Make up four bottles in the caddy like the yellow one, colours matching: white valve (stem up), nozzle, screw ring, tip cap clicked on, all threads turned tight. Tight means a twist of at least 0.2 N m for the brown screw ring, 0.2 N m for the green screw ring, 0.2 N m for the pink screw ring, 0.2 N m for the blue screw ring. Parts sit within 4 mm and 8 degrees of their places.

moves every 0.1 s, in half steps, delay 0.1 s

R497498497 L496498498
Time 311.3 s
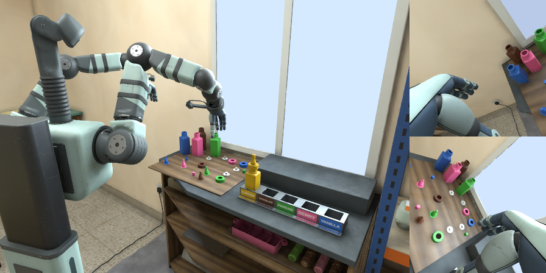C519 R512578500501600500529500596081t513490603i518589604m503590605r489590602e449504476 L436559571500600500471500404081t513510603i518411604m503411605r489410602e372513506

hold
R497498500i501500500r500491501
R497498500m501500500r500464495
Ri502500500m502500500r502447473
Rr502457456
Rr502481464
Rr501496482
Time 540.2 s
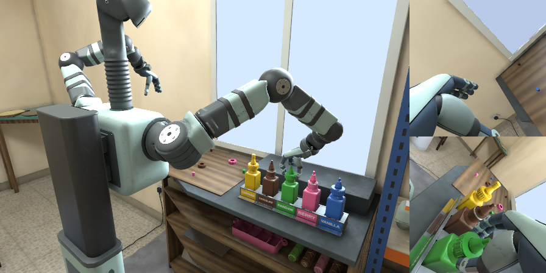C519 R578610468500600500440500580038t513511605i520562606m505562605r492534555e547523427 L440547570500600500450500413081t513510603i518411604m503411605r489410602e368511526

Rt501514498i500495499m500496499r500500498
Rt502523495i499493498m500494498
R499498499500514500500t502523495i499490498m500491497r500500497
R500500497501542499500t501523494i499487497m500488496
R500500497501572499500r500500498
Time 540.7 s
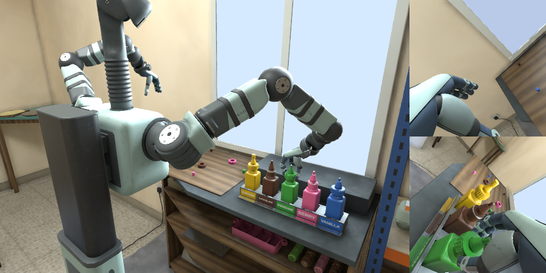C519 R578610468500600500451500587035t513515604i520562606m505562605r492534552e546520427 L440547570500600500450500413081t513510603i518411604m503411605r489410602e368511526

R499500499500598500500r500500498
R501500499500610500500t503522495r500500498
R503500497499614499500
R500500497499614499500t504523495r500500498
R500500497500612500500
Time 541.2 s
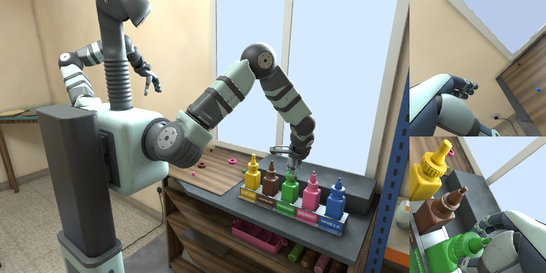C519 R578610467500600499546500589034t512514604i521561605m505561605r492534550e532505430 L439547570500600500450500413081t513510603i518411604m503411605r489410602e368511526

R500498497500608500500
R500498497500604500500t504523494m500489497r500501499
R499498499500602500500
R499498499500604500500
R499500499499608501500r500501499
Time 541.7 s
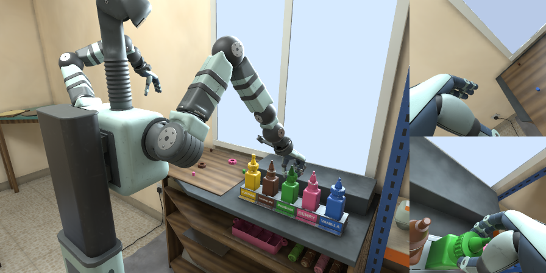C519 R578610467500600500599500513034t513514604i521561605m506561605r492535548e515503451 L439547570500600500450500413081t513510603i518411604m503411605r489410602e368511526

R499500499499614501500
R500500497500616500500
R499500499500616500500
R497500497499616501500
R497500497500616500500
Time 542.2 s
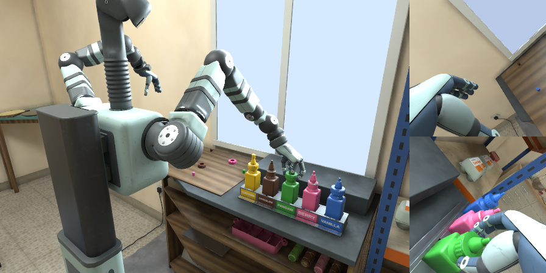C519 R578610467501600499560499420034t513514604i521561605m506561605r492536547e514514463 L439547570500600500450500413081t513510603i518411604m503411605r489410602e368511526

R497502497500616500500
R496502498501616501500
R496500498501614501500
R497500500501614501500
R497500500501614501500
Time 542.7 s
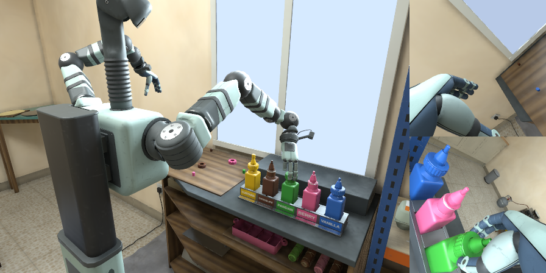C519 R578610467501600499457499410034t513514604i521561605m506561605r492536547e530531463 L439547570500600500450500413081t513510603i518411604m503411605r489410602e368511526

R499500499501614501500e561554463
R499500499501612501500t504523495r499501499
R499498499501596501500
R497498500500574500500
R497498500500540500500e518508478
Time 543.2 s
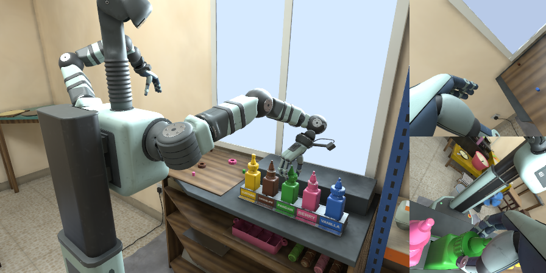C519 R578611467500600499402500480034t514514605i521561605m506561605r491537546e543541453 L440547570500600500450500413081t513510603i518411604m503411605r489410602e368511526

hold
hold
hold
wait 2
R497500497
R497500494
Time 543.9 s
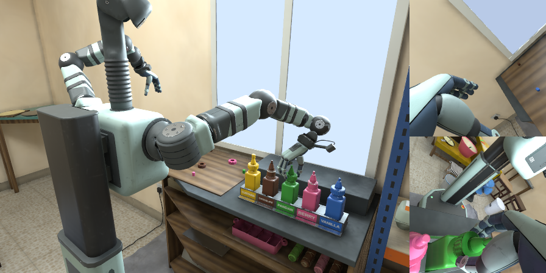C519 R577611467500600499401500486034t515514605i521561605m506561605r491537546e544541451 L440547570500600500450500413081t513510603i518411604m503411605r489410602e368511526

hold
hold
hold
R499498499500502500500t501512498i498494499m500495499
R499498499500504500500t500501500i500499500m500499500
R497498497500504500500t500499500i500501500m500501500
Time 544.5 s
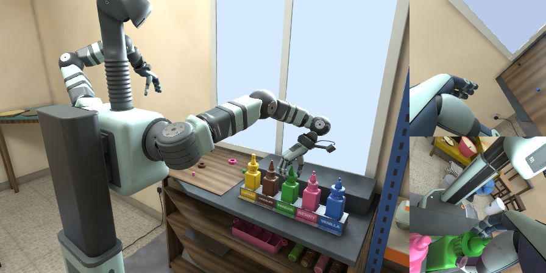C519 R577611467500600499401500487036t514513605i520562605m506561605r491537546e544541451 L439547570500600500450500413081t513510603i518411604m503411605r489410602e368511526

R497498497500498500500
R497498497501474499500t501500500i500501500m500501500
R497496497501444499500i500501500m500501500
R499496499500414500500t500496500i500505500m500505500
R499498499500394500500t499494500i500508500m500509500r500499504
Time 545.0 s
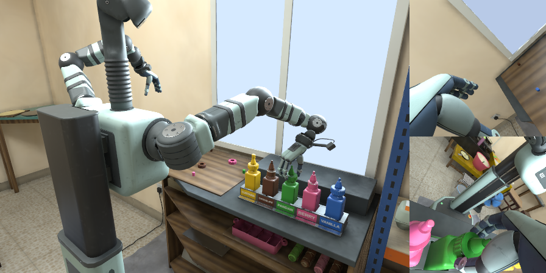C519 R578610466500600499413500451041t515510605i521564606m506564605r491537546e539537456 L440547570500600500450500413081t513510603i518411604m503411605r489410602e368511526

R497498497501386499500t498496500i499507500m500507500r501497505
R499496496501386499500t498499500r500499505
R500498494500386497500i499501500r500499505
R503498494499386499500t499501500
R503498497500386500500r500499503
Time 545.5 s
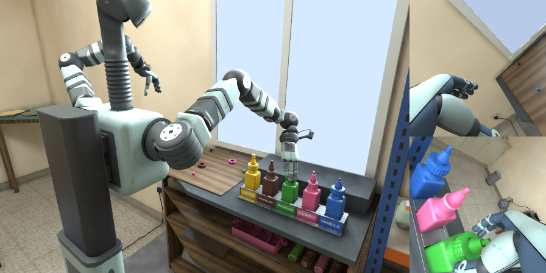C519 R578610466500600499502499400051t513507605i520571606m506571605r491534554e522523464 L439547570500600500450500413081t513510603i518411604m503411605r489410602e368511526

R503500497500386500500
R501500499501384499500
R503498497501384499500
R503498497501386499500
R501500499501386499500e491464470
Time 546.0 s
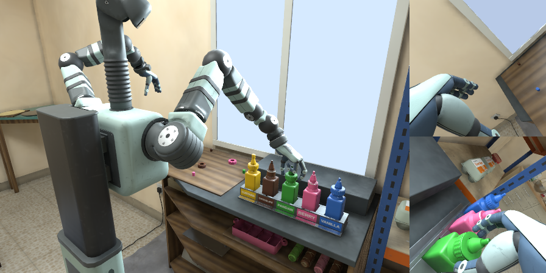C519 R578610467500600499589499454051t513507605i520571606m506571605r491534555e510509460 L439547570500600500450500413081t513510603i518411604m503411605r489410602e368511526

R501500499500388500500
R501500499500390500500
R501500499501394501500
R501500499503396500500
R501500499501396499500
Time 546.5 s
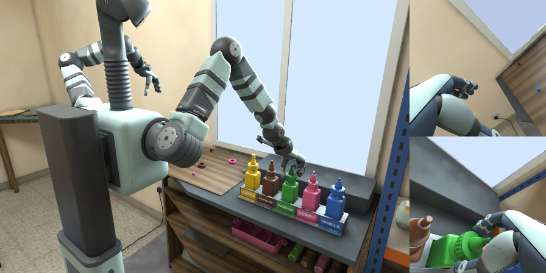C519 R578610467500600499587500550051t513507605i520571606m506571605r491534555e521502443 L439547570500600500450500413081t513510603i518411604m503411605r489410602e368511526

R501500499500392500500
R501500501500388500500
R499500501501384499500e565546461
R497500500503384500500
R494498500501384501500
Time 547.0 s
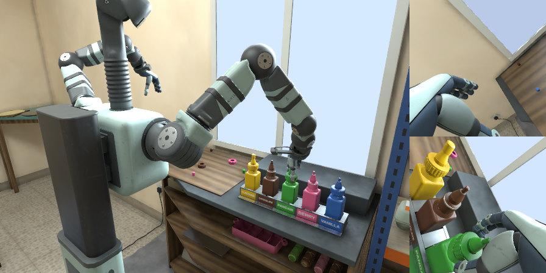C519 R578610467500600499513501599051t513507605i520571606m506571605r491534555e536508429 L440547570500600500450500413081t513510603i518411604m503411605r489410602e368511526

R496498498500394500500
R497498497500412500500
R497498497500442500500
R497498497500474500500
R496498498
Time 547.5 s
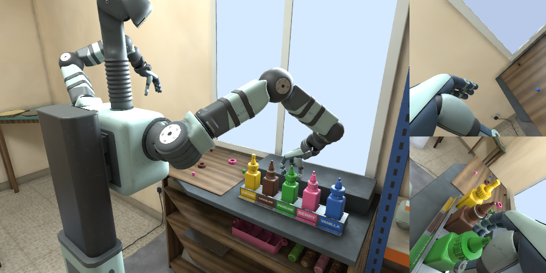C519 R578610468500600500440500580051t513507605i520571606m506571605r491534555e547523427 L440547570500600500450500413081t513510603i518411604m503411605r489410602e368511526

hold
hold
hold
hold
R499500501
hold
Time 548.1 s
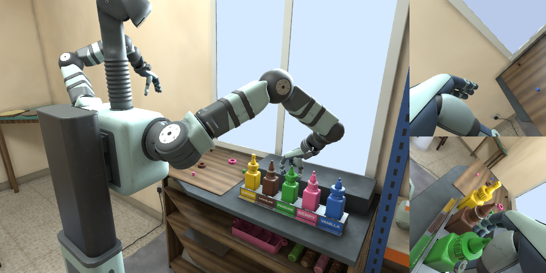C519 R578610468500600500440500580051t513507605i520571606m506571605r491534555e548524427 L440547570500600500450500413081t513510603i518411604m503411605r489410602e368511526

R497498500
R497498500
hold
Ri500499500m500498500
Rt500503500i500495500m500495500
hold
Rt500503500i500496500m500495500
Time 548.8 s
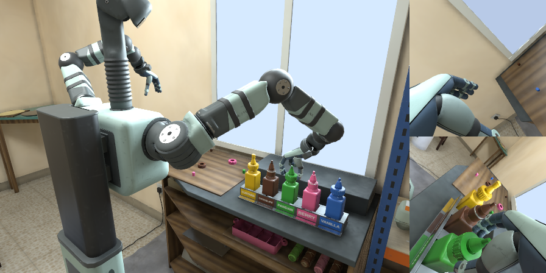C519 R578610468500600500440500580047t513509605i520568606m506568605r491534555e548524428 L440547570500600500450500413081t513510603i518411604m503411605r489410602e368511526

Rt500504500i500495500m500495500
Ri500495500m500495500
Rt500504500i500494500m500495500
Rt500499500i500499500m500495500
Rt501513498i500494499m500495498r500500499
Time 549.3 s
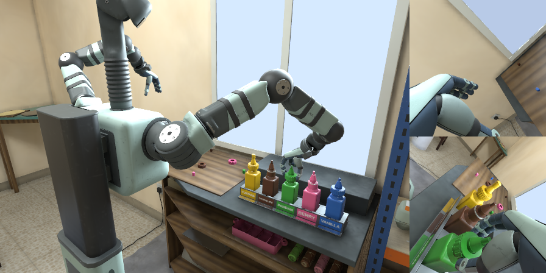C519 R578610468500600500440500580038t513511605i520562606m506561606r491534555e548524428 L440547570500600500450500413081t513510603i518411604m503411605r489410602e368511526

Rt502527494i499488497m499490496r500500498
R499500499500504500500t502532491i498486496m499488495
R499500499500528500500i498486496m499487495r501500498
R499500499500558500500t503532490i498482495m500484495r501500498
R499500499500586500500m500484494r500500498
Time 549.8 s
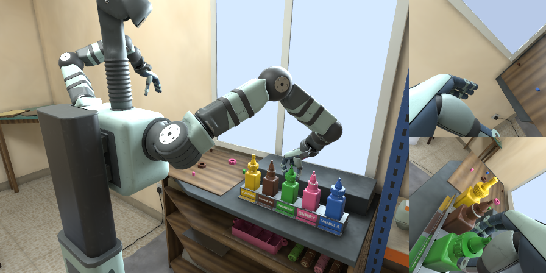C519 R578611468499600500458500591034t512514605i520561605m505560605r492534552e545519428 L440547570500600500450500413081t513510603i518411604m503411605r489410602e368511526

R500500497499606499500t504534488i498481495m500483494r500500498
R500502497499614499500t504536487r500500498
R500502497499616499500r500500498
R500500497500614500500i497481494m500483493r500500498
R500500497500612500500
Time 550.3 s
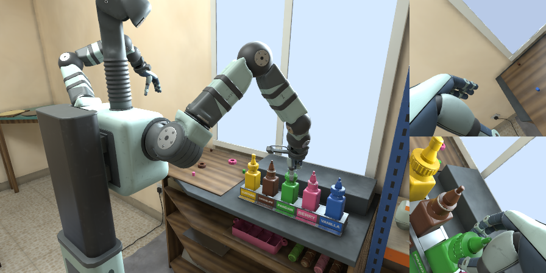C519 R579610467500600499556500583034t511514604i521560605m505560605r492534549e531504433 L439547570500600500450500413081t513510603i518411604m503411605r489410602e368511526

R499500499499608499500
R499500499499602499500t506536487m499482493r500501499
R499500499500604500500
R499500499500608500500
R499500499500612500500
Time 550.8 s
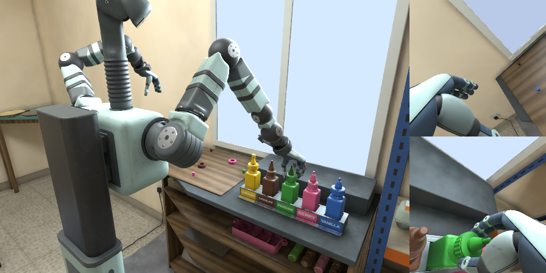C519 R578610467501600500600499501034t512514605i520560605m506560605r492535548e513505455 L439547570500600500450500413081t513510603i518411604m503411605r489410602e368511526

R499500499500614500500t506536487r500501499
R499500499500616500500
R497502500500618500500
R499502499500618500500
R497500497499616501500
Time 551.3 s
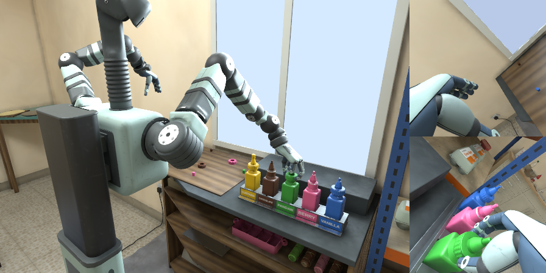C519 R578611467501600499548499412034t512514605i520560605m506560605r492535547e516516464 L439547570500600500450500413081t513510603i518411604m503411605r489410602e368511526

R494500497500616503500
R494500497501616501500
R497500497500606500500
R497500500500586500500t510536487r500501500
R496500498501558501500
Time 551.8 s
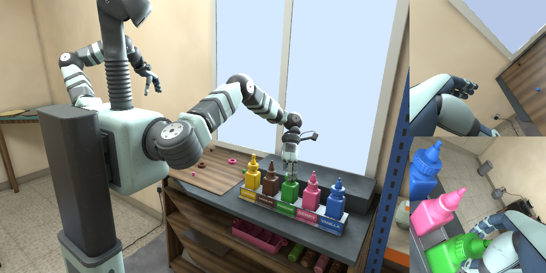C519 R578611466501600499454499411032t504515604i521559605m507561605r492536547e531532463 L440547570500600500450500413081t513510603i518411604m503411605r489410602e368511526

R494498500501528501500t518535487m497480492
hold
Rt521535487
hold
Rt519535486i496480493m500483493
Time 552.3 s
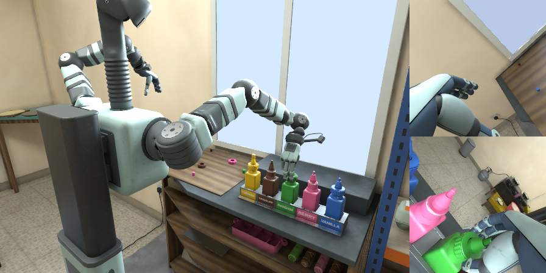C519 R577611467500600499444499417031t506516604i522560605m504559605r492536547e532534462 L439547570500600500450500413081t513510603i518411604m503411605r489410602e368511526

R500500497e503514503
Rt519535486e501528510
Re501534513
Re499536514
R501500499501504499500t512521495i497488497m500490497e501532510
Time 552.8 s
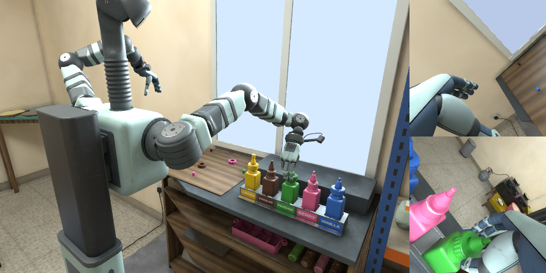C519 R577611467500600499444499417032t508515604i522560605m504559605r492536547e532539464 L439547570500600500450500413081t513510603i518411604m503411605r489410602e368511526

Rt501502500i500499500m500499500e501522507
R500500497500506500500t500499500i499500500m500501500
Ri499500500
R500500497500506500500t501499500i499500500
Ri500501500m500501500
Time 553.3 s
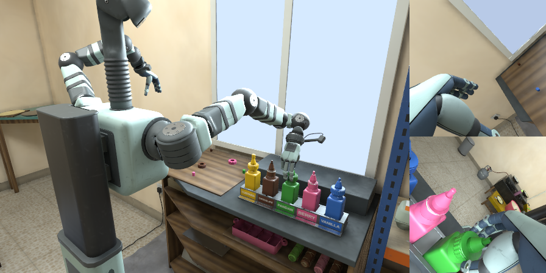C519 R578611467501600498441499419036t506513604i522562605m505561605r492536547e532541465 L439547570500600500450500413081t513510603i518411604m503411605r489410602e368511526

R497492497501490501500t502496500i500504500m500504500
R497482497501458501500t505493500i499508500m500509500r500498504
R497462497501432499500t505493500i499509500m500509500r500499504
R494436500501422499500t504497501i499505500r500499504
R486420508500422500500t502501501i499500500m501501500r500499504
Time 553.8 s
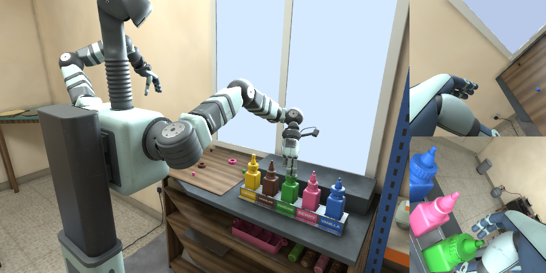C519 R578603467500600499480499402052t511506604i521571606m505571605r492535551e527528464 L440547570500600500450500413081t513510603i518411604m503411605r489410602e368511526

R468418524499424499500r500499504
R450436543499424499500
R437470561500424500500r500500502
R436502575500424500500
R446522586500422500500
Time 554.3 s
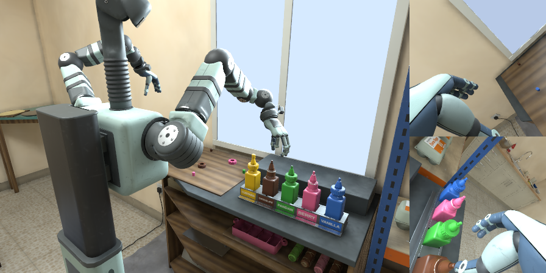C519 R564591481501600499550499413049t512508605i520570606m506570605r492534555e510509461 L439547570500600500450500413081t513510603i518411604m503411605r489410602e368511526

R457534589500424500500
R467542591501424501500
R472546591501424501500e489520521
R477548593501424501500e502526520
R478548591501424501500e518532519
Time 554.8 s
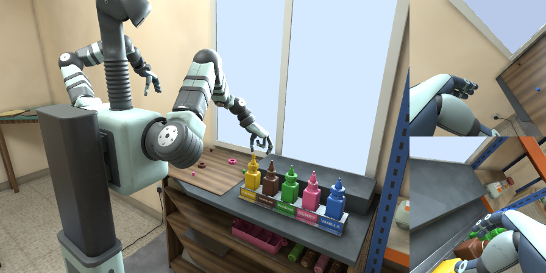C519 R555602507500600499595499468049t512508605i520570606m506570605r492534556e504512466 L439547570500600500450500413081t513510603i518411604m503411605r489410602e368511526

R478548591501424499500e518532519
R480548590501422499500e520536519
R480550590503422500500e525540518
R481556586501424501500e526546519
R484564580501424501500
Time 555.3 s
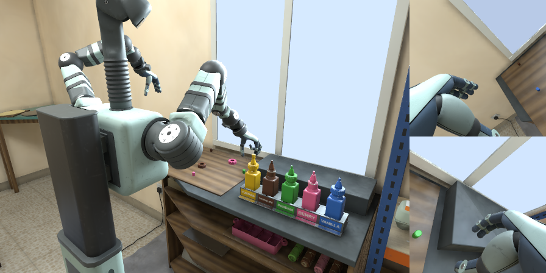C519 R549616532500600499592500538049t512508605i520570606m506570605r492534556e509522471 L439547570500600500450500413081t513510603i518411604m503411605r489410602e368511526

R488570566503424500500
R491572544503424500500
R496566523500424500500
R501554507500422500500
R503536497501436501500
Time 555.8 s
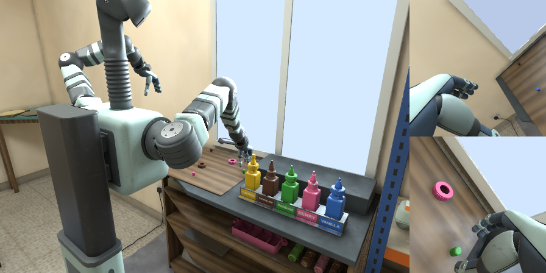C519 R546634543501600499545500589049t512508605i520570606m506570605r492534556e519535473 L439547570500600500450500413081t513510603i518411604m503411605r489410602e368511526

R503516492501468501500
hold
R499498496500500500500
R500498497
hold
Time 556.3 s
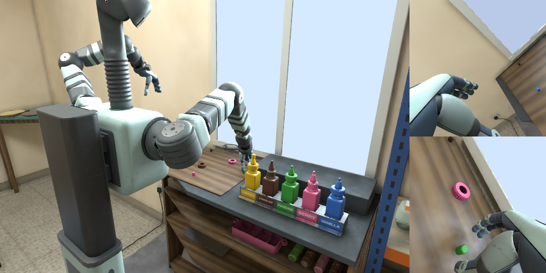C519 R546636543501600500532500595049t512508605i520570606m506570605r492534556e522537472 L439547570500600500450500413081t513510603i518411604m503411605r489410602e368511526

hold
R503500494
R503500494
hold
hold
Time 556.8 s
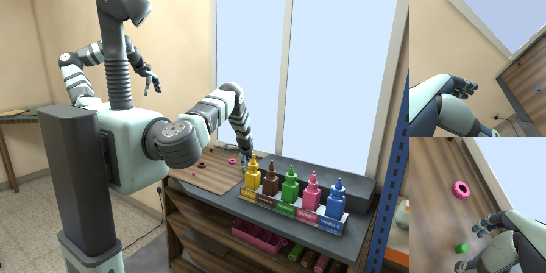C519 R547636543500600500532500595049t512508605i520570606m506570605r492534556e522537472 L439547570500600500450500413081t513510603i518411604m503411605r489410602e368511526

Rt501499500
Rt501502500i500497500m500496500
R500500497t500503500i500495500m500495500
R500502497m500495500
R500502497t500504500i500495500m500495500
R500502497t500504500i500494500m500495500
R500502497t500504500i500494500m500495500
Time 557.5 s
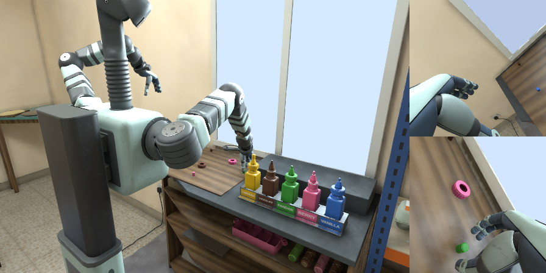C519 R547637543500600500532500595039t513512605i520564606m506564605r492534556e522538472 L439547570500600500450500413081t513510603i518411604m503411605r489410602e368511526

Rt500505500i500494500m500495500
R500502497t500505500i500494500m500495500
R500506497t500505500i500494500m500495500
R500512497t500506500i500494500m500495500
R500514497t500506500i500494500m500495500
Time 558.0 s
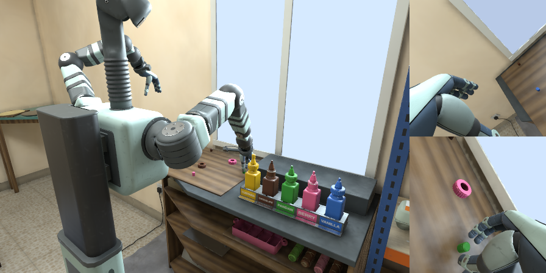C519 R547639543500600500532500595024t513519605i520554606m506556605r492534556e522539472 L439547570500600500450500413081t513510603i518411604m503411605r489410602e368511526

R500514497t500506500i500493500m500495500
Rt500506500i500493500m500495500
R500502497t500506500i500493500m500494500
Rm500494500
Rt500501499i499498499m500494500
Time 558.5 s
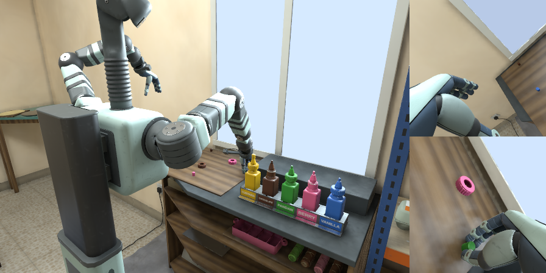C519 R547641543500600500532500595009t512526605i521546607m506548606r492534556e523541472 L439547570500600500450500413081t513510603i518411604m503411605r489410602e368511526

Rt501507498i498495498m500498499
Rt501511497i498495498m499498498r500500498
hold
Rt502510498i500498499r500500497
hold
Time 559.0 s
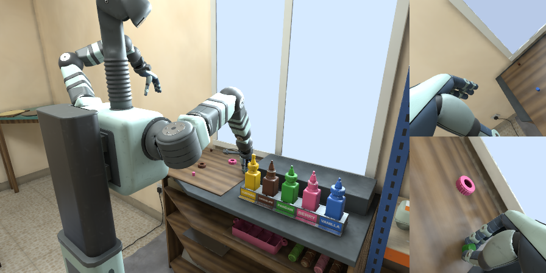C519 R547641543500600500532500595006t511525605i520543606m505546605r492534554e523541472 L439547570500600500450500413081t513510603i518411604m503411605r489410602e368511526

Rr500500498
R499496499r500500498
hold
hold
hold
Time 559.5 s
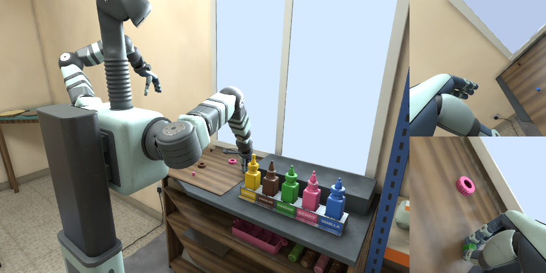C519 R547641543500600500532500595006t511526605i520542606m505547605r492534551e522541472 L439547570500600500450500413081t513510603i518411604m503411605r489410602e368511526

R500482497
R500464494500498500500
R503440486
R508422473
R517414457501498501500
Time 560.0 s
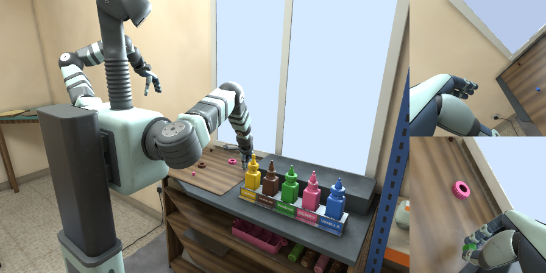C519 R547634542501600500531500595006t511526605i520542606m505547605r492534551e522535471 L439547570500600500450500413081t513510603i518411604m503411605r489410602e368511526

R525420442
R528426430500498500500
R530432426t503509498r500501499
R531436422
R533440421499498501500
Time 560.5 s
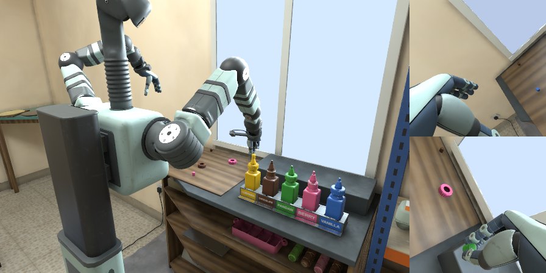C519 R554612525501600500530499595006t511526605i520542606m505547605r492535550e524512454 L439547570500600500450500413081t513510603i518411604m503411605r489410602e368511526

R534446416
R534452414t503508498
R536460409500498500500r500500501
R536466407
R538476405
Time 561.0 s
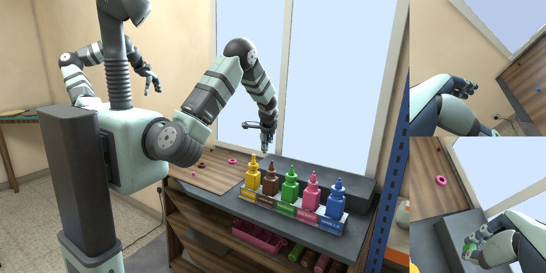C519 R564599502501600500528500596006t512526605i520543606m505547605r492535550e526501434 L439547570500600500450500413081t513510603i518411604m503411605r489410602e368511526

R539484404500498500500
R539492404
R539496407
R533498418
R524500434500498500500
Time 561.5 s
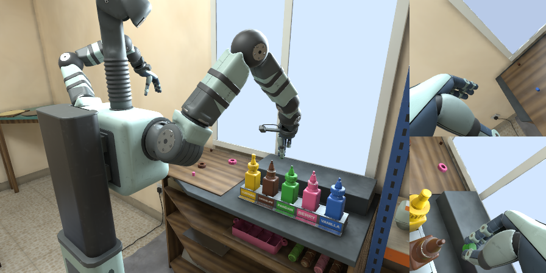C519 R575596477501600500527500596006t512526605i520543606m505547605r492535551e530500417 L440547570500600500450500413081t513510603i518411604m503411605r489410602e368511526

R517500451
R513498467499498501500
R506498483
hold
R499500499
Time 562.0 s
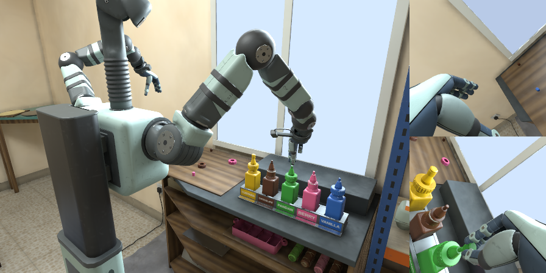C519 R578596467500600499526501597006t512526605i521543606m505547605r492535551e531500413 L440547570500600500450500413081t513510603i518411604m503411605r489410602e368511526

hold
hold
hold
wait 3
R499502499501500499500
R499506499
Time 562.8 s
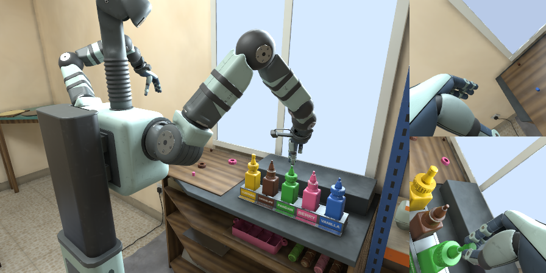C519 R578596468500600500526500597006t512526605i521543606m505547605r492535551e531500413 L440547570500600500450500413081t513510603i518411604m503411605r489410602e368511526

R499510499
R497512500
R497514500
R499512499
R499508499
